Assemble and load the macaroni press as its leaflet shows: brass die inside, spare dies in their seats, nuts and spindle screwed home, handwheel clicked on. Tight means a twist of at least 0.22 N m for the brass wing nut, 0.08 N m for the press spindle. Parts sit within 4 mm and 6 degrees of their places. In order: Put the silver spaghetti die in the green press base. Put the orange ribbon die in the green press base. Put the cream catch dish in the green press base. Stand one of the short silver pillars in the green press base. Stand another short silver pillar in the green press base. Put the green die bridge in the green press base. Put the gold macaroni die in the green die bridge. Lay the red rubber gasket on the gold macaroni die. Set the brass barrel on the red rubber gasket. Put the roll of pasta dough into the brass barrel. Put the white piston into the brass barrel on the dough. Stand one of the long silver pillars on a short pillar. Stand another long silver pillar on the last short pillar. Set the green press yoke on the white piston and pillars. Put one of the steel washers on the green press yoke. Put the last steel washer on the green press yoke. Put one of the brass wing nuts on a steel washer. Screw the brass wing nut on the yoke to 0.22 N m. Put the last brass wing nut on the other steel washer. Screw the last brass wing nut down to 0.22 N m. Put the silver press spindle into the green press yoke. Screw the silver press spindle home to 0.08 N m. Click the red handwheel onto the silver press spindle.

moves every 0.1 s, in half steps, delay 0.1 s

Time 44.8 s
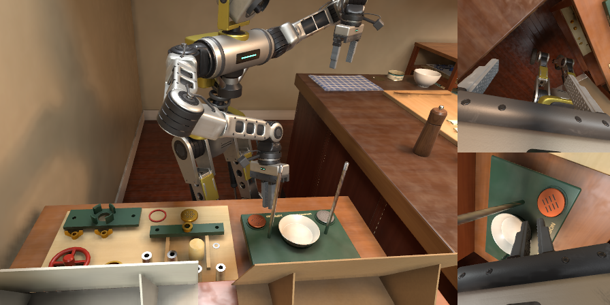C532 R535654420505591459437535570013e476575408 L602577521500600500430500428110e612544589

R442482467494474525500
R445486461492474525511
R449490452490474525500e463478502
R450492442490476525508
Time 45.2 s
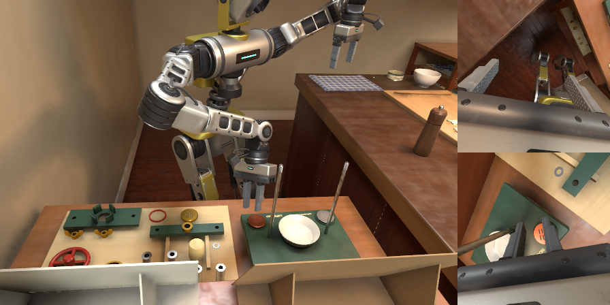C532 R522650413496589455419524554028e466571408 L602577521500600500430500428110e612544589

R453498426491478521500e450496506
R455504410489480519500e442514509
R461508401487478520500e456512507
R465508399485476520500e467508507
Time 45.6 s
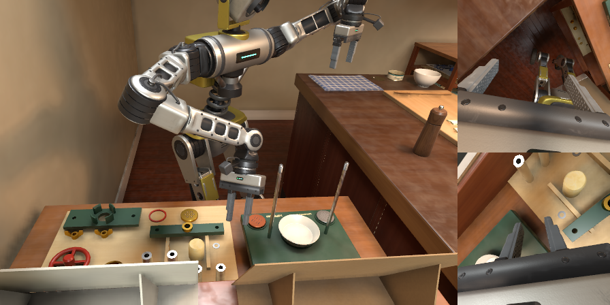C532 R510650394490584446407512536036e453570410 L602577521500600500430500428110e612544589

R469508400485478518500e470512508 Le500500498
R472510405486480514500
R479508424488484510500
R486506447493490507500
